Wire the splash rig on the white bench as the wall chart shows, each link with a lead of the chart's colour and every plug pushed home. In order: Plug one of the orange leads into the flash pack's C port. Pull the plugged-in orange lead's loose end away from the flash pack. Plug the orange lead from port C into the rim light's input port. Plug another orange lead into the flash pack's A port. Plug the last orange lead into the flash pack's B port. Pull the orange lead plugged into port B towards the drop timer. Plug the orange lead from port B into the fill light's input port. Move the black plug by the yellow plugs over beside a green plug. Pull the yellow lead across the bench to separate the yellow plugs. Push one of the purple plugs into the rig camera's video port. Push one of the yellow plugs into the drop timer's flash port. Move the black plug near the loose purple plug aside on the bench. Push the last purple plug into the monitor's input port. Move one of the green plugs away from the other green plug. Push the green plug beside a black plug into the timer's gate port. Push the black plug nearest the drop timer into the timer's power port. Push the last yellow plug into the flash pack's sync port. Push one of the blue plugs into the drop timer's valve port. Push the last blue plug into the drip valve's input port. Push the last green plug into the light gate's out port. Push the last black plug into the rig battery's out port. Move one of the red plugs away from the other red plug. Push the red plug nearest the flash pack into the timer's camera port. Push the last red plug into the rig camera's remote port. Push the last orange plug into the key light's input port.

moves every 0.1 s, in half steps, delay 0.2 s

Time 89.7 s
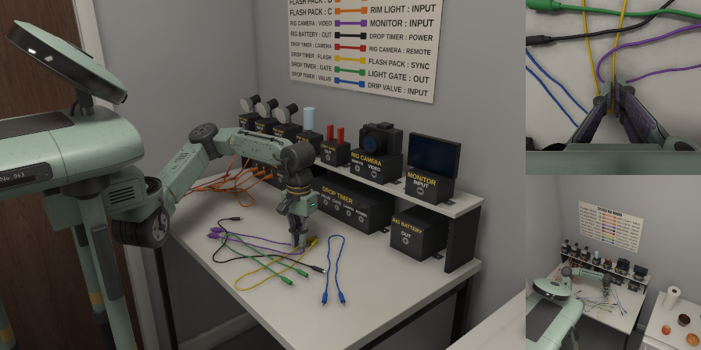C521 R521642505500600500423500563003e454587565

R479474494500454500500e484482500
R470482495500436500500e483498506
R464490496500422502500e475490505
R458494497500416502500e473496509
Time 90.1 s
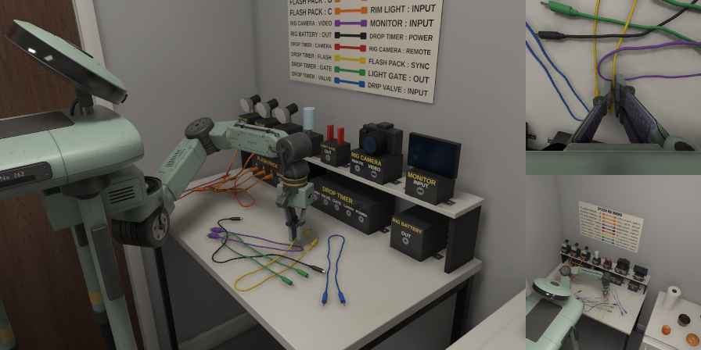C521 R518636504501600500411500546003e452583564

R456500499500414500500e465496510
R456508501500414500500
R460516500500422502500
R466520498498434500500e453450487
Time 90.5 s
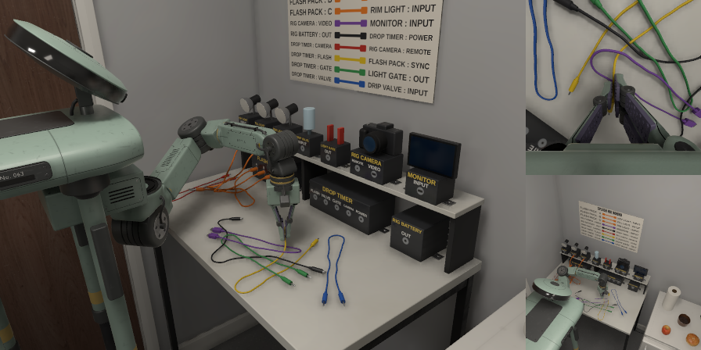C521 R510635503501600500401501487003e445582566

R474526501498452500500e445416466
R483526504498474500500e456418459
R492520503498488500500e477454473
R496512504e491488491
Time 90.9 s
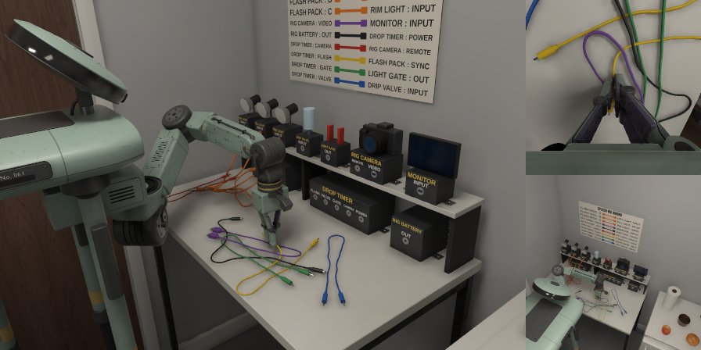C521 R502639503500600500419500441003e435570562

R498506502
R500502500500500500500
hold
hold
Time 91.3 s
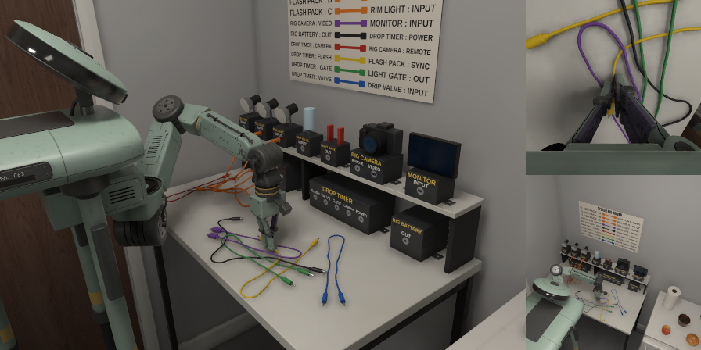C521 R501643504500600499422500437003e431564559

hold
hold
R498492496500506500500e504506502
R495486491502512500500e505514509
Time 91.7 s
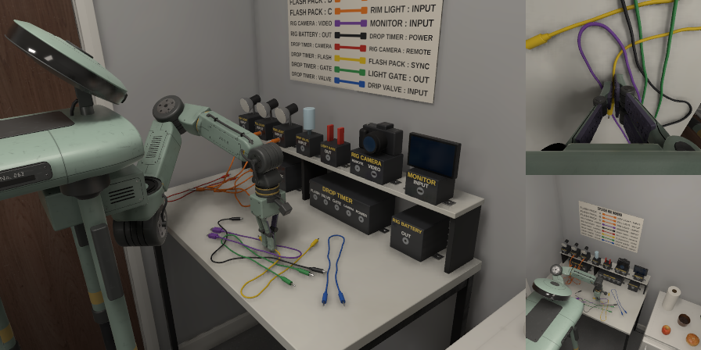C521 R501643504500600499423500437003e431564559

R489488491502510500500e503514508
R483494490e497510508
R481500490e492496499
R483508490e489484491
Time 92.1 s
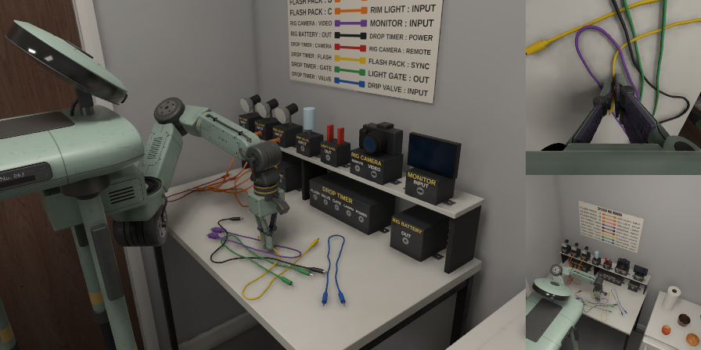C521 R500640502500600500419500441003e432566560

R487512491e491484489
R492512495e495490493
R498508500
hold
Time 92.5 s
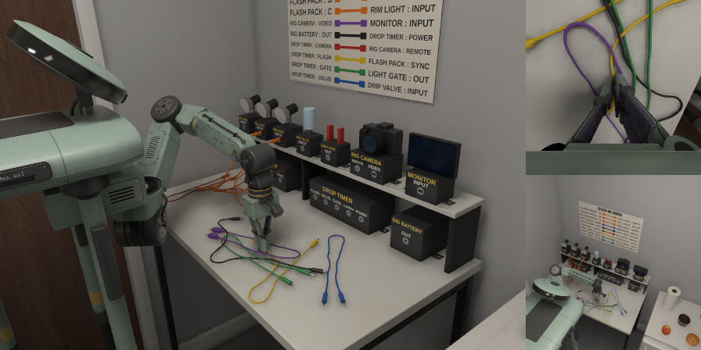C521 R496642500500600500419500442003e430564559

hold
R500500500
hold
hold
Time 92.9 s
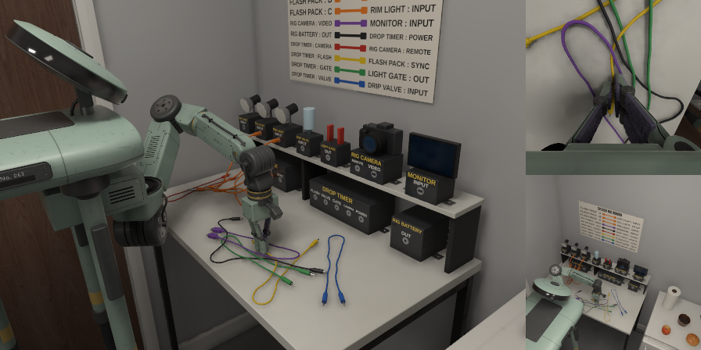C521 R496643500500600500419500442003e430564559

hold
R500500500500500500512
hold
hold
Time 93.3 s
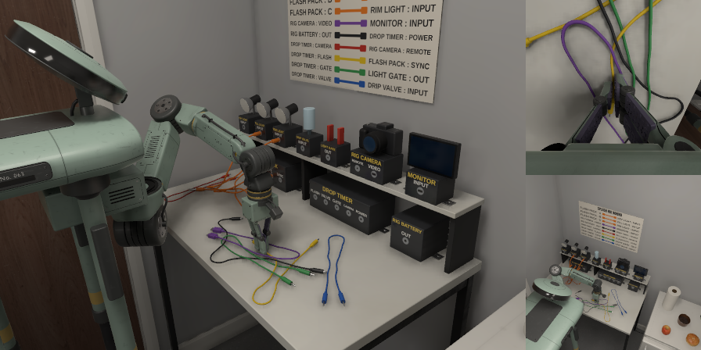C521 R496643500500600500419500442003e430564559

hold
hold
hold
hold
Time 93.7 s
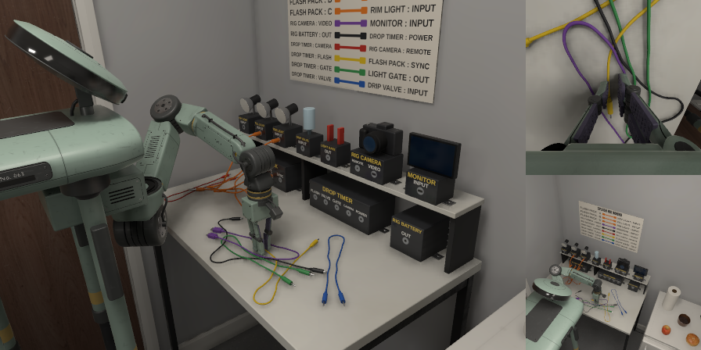C521 R496643500500600500419500442015e430564559

hold
R500484500
R500466498e495506506
R500442500e495510508
R500424500e497510508
R500418500e501508506
